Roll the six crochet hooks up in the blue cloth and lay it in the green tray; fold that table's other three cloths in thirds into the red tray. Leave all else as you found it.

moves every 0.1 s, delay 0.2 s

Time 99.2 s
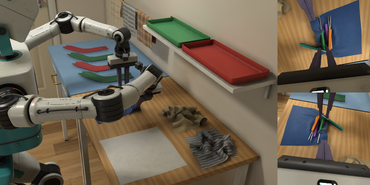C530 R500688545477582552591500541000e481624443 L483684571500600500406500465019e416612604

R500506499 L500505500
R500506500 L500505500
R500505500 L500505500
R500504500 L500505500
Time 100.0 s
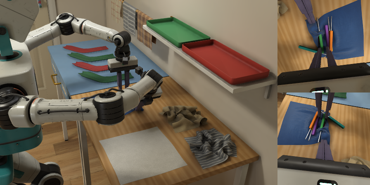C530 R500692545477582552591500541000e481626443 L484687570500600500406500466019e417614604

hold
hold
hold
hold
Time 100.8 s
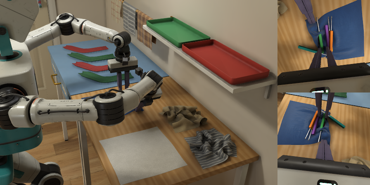C530 R500693545477582552591500541000e481627443 L484687570500600500406500466019e417614604

hold
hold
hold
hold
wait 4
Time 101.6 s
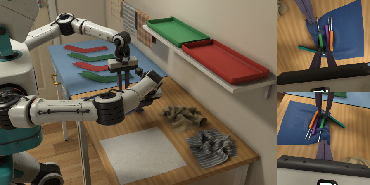C530 R500693545477582552591500541000e481627443 L484687570500600500406500466019e417614604

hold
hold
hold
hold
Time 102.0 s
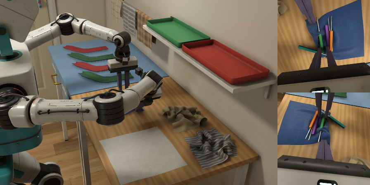C530 R500693545477582552591500541000e481627443 L484687570500600500406500466019e417614604

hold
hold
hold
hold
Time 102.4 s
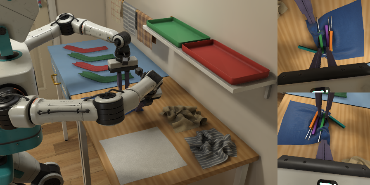C530 R500693545477582552591500541000e481627443 L484687570500600500406500466019e417614604

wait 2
R500497502 L501500500
R500494503 L502500501
R500492505 L503500501
R500493506 L503501501
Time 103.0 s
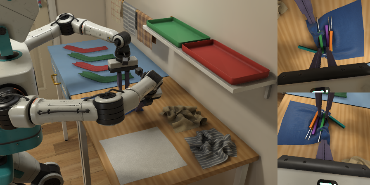C530 R500692545477582552591500541000e481626444 L484687570500600500406500466019e417614604

R500498507
R501502508 L501503500
R501504505 L500504500
R500505502e500499502 L500505500
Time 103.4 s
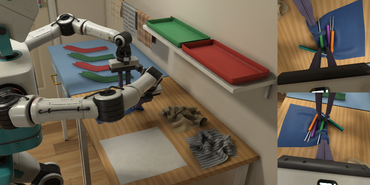C530 R500690548477582552591500541000e482626447 L485688570500600500406500466019e417615604

R500506500 L500504500
R500505500 L500503500501500500494
R500505499
R500503499 L500500500500500500500
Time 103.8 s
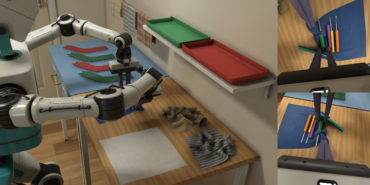C530 R500692549477582552591500541000e482626447 L485689570500600500406500466019e418615604

hold
R500503500 L500500500500500500494
hold
L501500500500500500495
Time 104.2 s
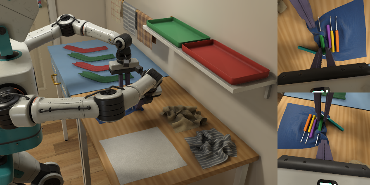C530 R500693549477582553591499541000e482626447 L485690570500600500406500466015e418615603

hold
hold
hold
hold
